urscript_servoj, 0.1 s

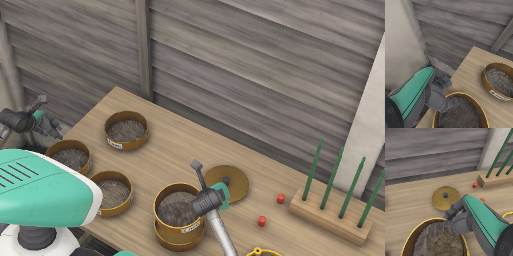R joints 55 56 -59 117 -137 63 -78, 529 -125 112, 11 59 -80, 87 -45 -21, 0, tips 14 40 123, 21 50 124, 5 54 125, -12 50 120, -28 50 110. L joints 3 37 20 112 37 -76 64, 501 412 88, 32 -48 -82, -61 -77 21, 30, tips 15 -24 125, 21 -70 125, 4 -69 125, -12 -70 122, -27 -72 109. Torso joints 239. Camera -303 -571 1457, 58 34 -74, 53 -85 2
servoj([0.9630, 0.9860, -1.0289, 2.0492, -2.3968, 1.0931, -1.3679]) # right
rq_move(255) # right
set_thumb([0.014, 0.040, 0.123]) # right
set_index([0.021, 0.050, 0.124]) # right
set_middle([0.005, 0.054, 0.125]) # right
set_ring([-0.012, 0.050, 0.120]) # right
set_little([-0.028, 0.050, 0.110]) # right
servoj([0.0518, 0.6408, 0.3410, 1.9532, 0.6379, -1.3275, 1.1179]) # left
rq_move(176) # left
set_thumb([0.015, -0.024, 0.125]) # left
set_index([0.021, -0.070, 0.125]) # left
set_middle([0.004, -0.069, 0.125]) # left
set_ring([-0.012, -0.070, 0.122]) # left
set_little([-0.027, -0.072, 0.109]) # left
set_torso([0.239])

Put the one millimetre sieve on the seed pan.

servoj([0.9153, 1.0521, -1.0275, 2.0915, -2.3978, 1.0461, -1.3578]) # right
set_thumb([0.023, 0.074, 0.104]) # right
set_index([0.019, 0.032, 0.115]) # right
set_middle([0.005, 0.042, 0.119]) # right
set_ring([-0.012, 0.048, 0.119]) # right
servoj([0.0523, 0.6409, 0.3402, 1.9522, 0.6368, -1.3272, 1.1181]) # left
rq_move(175) # left
